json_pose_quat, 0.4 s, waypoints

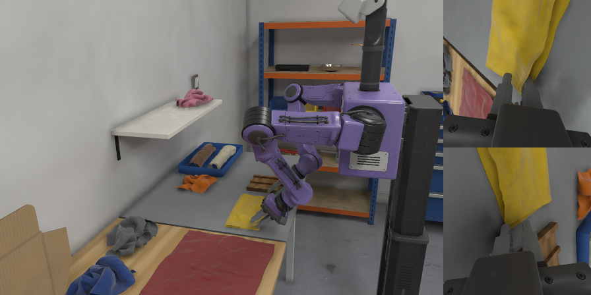R 384 -139 27, 72 7 -69, 70 -8 71, 18. L 399 117 27, 72 -8 -69, -70 -7 -71, 18. Base. Camera 148 1323 732, 28 -90 -32, -96 -29 -3
{"right": {"position": [0.384, -0.139, 0.027], "rotation": [0.242, 0.667, 0.634, 0.308], "gripper": 0.018}, "left": {"position": [0.399, 0.117, 0.027], "rotation": [0.240, -0.663, 0.637, -0.311], "gripper": 0.018}, "base": [0.000, 0.000, 0.000]}

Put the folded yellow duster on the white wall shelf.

{"right": {"position": [0.360, -0.138, 0.053], "rotation": [0.223, 0.673, 0.642, 0.291]}, "left": {"position": [0.365, 0.123, 0.053], "rotation": [0.220, -0.669, 0.647, -0.292]}}
